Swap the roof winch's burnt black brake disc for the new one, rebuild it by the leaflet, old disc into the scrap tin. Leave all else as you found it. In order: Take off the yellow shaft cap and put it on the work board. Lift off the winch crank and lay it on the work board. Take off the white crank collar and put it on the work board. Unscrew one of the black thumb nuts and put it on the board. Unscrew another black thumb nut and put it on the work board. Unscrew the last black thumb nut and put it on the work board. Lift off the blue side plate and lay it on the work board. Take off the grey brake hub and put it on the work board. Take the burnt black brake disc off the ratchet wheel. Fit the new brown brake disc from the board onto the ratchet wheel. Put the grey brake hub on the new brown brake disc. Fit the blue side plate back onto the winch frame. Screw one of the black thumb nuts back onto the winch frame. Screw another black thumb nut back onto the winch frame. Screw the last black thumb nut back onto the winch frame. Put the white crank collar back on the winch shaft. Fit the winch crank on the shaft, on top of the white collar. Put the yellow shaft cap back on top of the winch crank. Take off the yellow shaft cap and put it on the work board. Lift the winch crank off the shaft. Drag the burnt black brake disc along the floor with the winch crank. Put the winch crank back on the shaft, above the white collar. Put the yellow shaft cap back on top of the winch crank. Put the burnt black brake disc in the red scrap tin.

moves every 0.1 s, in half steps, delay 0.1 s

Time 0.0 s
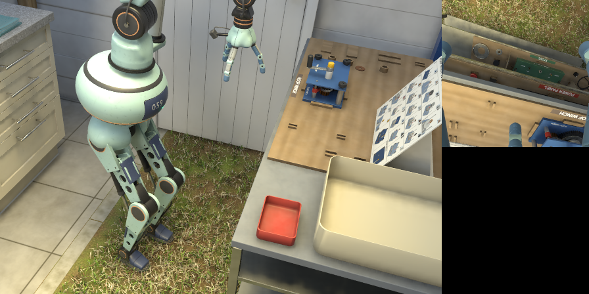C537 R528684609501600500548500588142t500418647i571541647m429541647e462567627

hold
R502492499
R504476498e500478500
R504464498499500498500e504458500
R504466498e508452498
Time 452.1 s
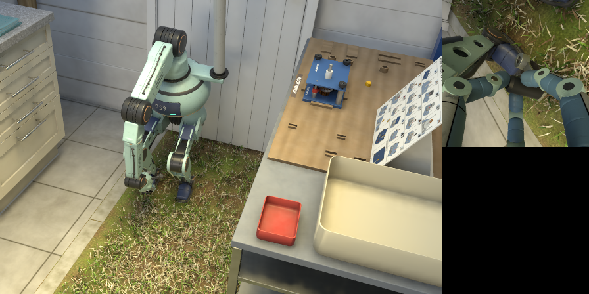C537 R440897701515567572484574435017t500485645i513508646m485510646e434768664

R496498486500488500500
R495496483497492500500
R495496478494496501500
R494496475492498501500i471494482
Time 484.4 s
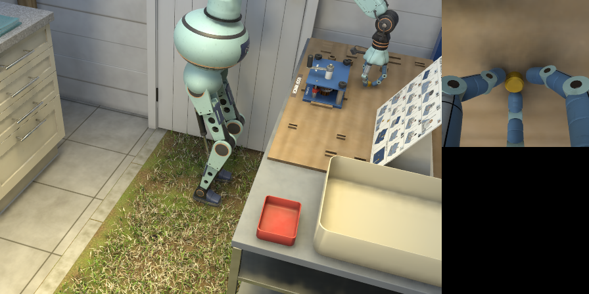C537 R666722674500600500573500569026t500479647i519511647m483510647e598616708

Rt500505500i495498500m505497500
Rt500501499i499500499m502499499
Rt500506497i493496496m508495495
Rt500510494i487492492m514492491
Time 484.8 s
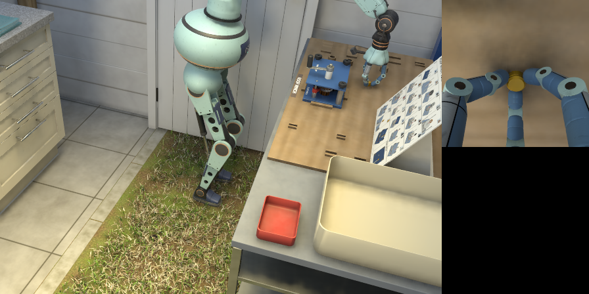C537 R666722674500600500573500569019t500483647i516509647m486508648e598616708

Rt500513494i483490491m517490490
Rt500513494
Rm515491491
hold
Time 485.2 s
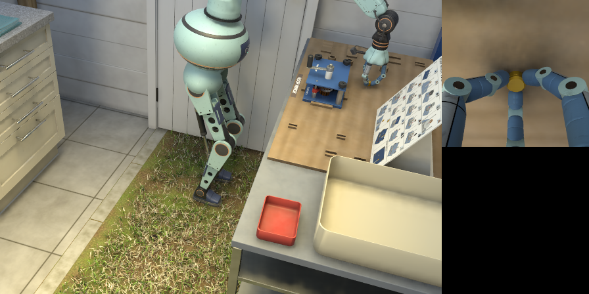C537 R666722674500600500573500569016t500484646i515509646m488507646e598616708

hold
R500478500
R500454500
R497428497
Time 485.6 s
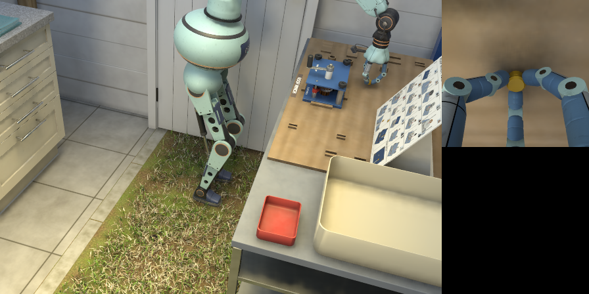C537 R666721674500600500573500569016t500484646i515509646m488507646e598615708

R489414494
R465414481
R440426467
R423432457
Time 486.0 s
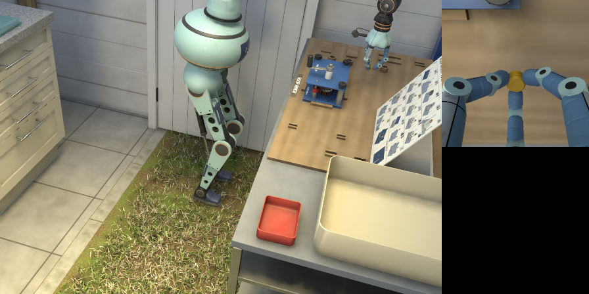C537 R660702671500600500573500569016t500484646i515509646m488507646e593604709

R417442452
R412448450
R410452451
R410454451501498502500
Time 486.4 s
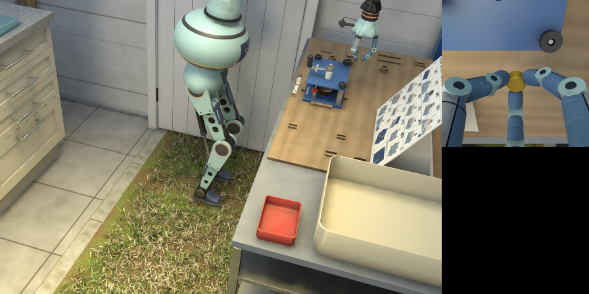C537 R644691662501600500573500569016t500484646i515509646m488507646e580591707

R410456449
R414458449
R423462455
R440470465
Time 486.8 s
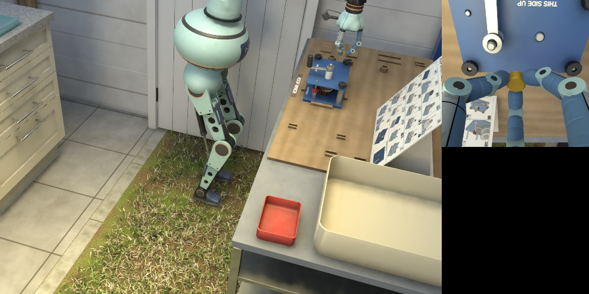C537 R623680649501600500572500569016t500484646i515509646m488507646e569582706

R460480479
R481490490
hold
R500500500
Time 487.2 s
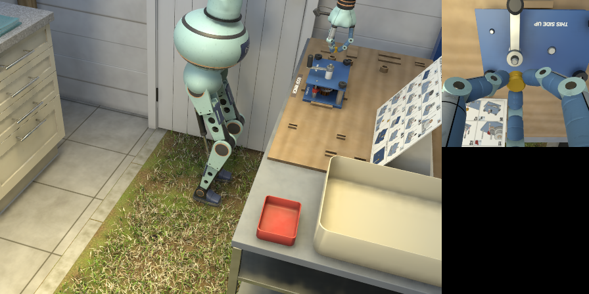C537 R615676645500600500572500569016t500484646i515509646m488507646e563579705

R500500500i485490491
R500504500
R499520498
R501536497
R501546497
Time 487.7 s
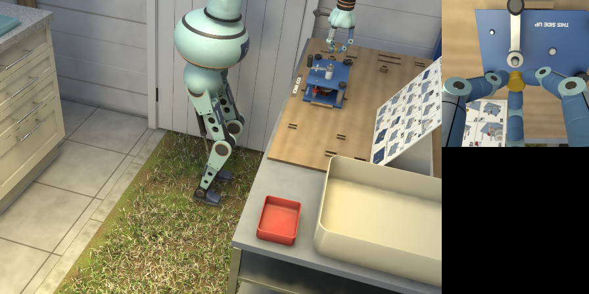C537 R615678645500600500572500569016t500484646i516508646m488507646e564579705

R500546500
R500536500
R500524500
R500514500
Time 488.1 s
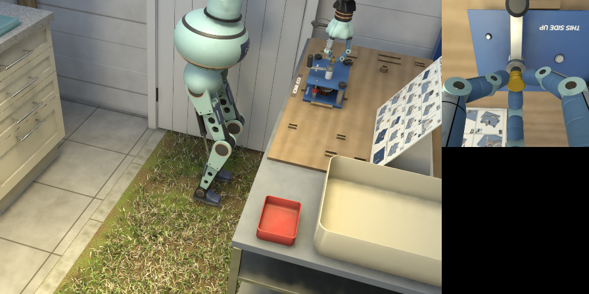C537 R616687645500600500572500569016t500484646i516508646m488507646e566582702

R500512500
R500508500
hold
hold
